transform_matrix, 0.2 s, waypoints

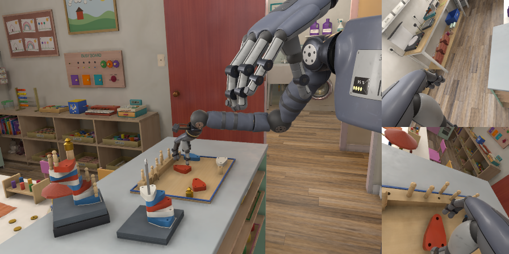R 425 -637 61, 6 2 -100, 30 -95 0, 68, tips 15 6 125, 24 89 126, 6 89 125, -10 41 66, -21 39 59. L 519 178 466, 0 0 -100, -100 0 0, 96, tips 15 12 123, 21 -106 124, 4 -106 125, -13 -107 122, -28 -104 102. Base. Camera 760 546 541, -30 -92 -26, -95 32 -5
right matrix: 0.953 0.297 0.062 0.425 0.296 -0.955 0.020 -0.637 0.065 -0.001 -0.998 0.061; gripper: 0.068; thumb: 0.015 0.006 0.125; index: 0.024 0.089 0.126; middle: 0.006 0.089 0.125; ring: -0.010 0.041 0.066; little: -0.021 0.039 0.059
left matrix: 0.001 -1.000 -0.001 0.519 -1.000 -0.001 -0.001 0.178 0.001 0.001 -1.000 0.466; gripper: 0.096; thumb: 0.015 0.012 0.123; index: 0.021 -0.106 0.124; middle: 0.004 -0.106 0.125; ring: -0.013 -0.107 0.122; little: -0.028 -0.104 0.102
base: 0.000 0.000 0.000

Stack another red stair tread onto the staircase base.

right matrix: 0.986 0.138 0.088 0.424 0.138 -0.990 0.010 -0.635 0.089 0.003 -0.996 0.061; gripper: 0.054; thumb: 0.016 0.017 0.124; index: 0.023 0.082 0.125; middle: 0.006 0.083 0.125; ring: -0.010 0.041 0.065; little: -0.021 0.040 0.059
left matrix: 0.001 -1.000 0.000 0.519 -1.000 -0.001 -0.001 0.178 0.001 0.000 -1.000 0.466
